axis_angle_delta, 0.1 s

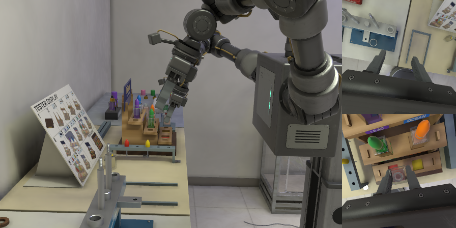R 457 -339 126, 38 0 -93, 0 -100 0, 32. L 457 290 332, 42 0 -91, 0 -100 0, 62. Base. Camera 416 1228 529, 2 -97 -24, -100 -2 2

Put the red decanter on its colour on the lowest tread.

right position: 0.2 2.4 -2.4; rotation: 0.71 0.61 0.36 0.5; gripper: 0.0
left position: 0.0 0.0 0.0
base: 0.0 0.0 0.0
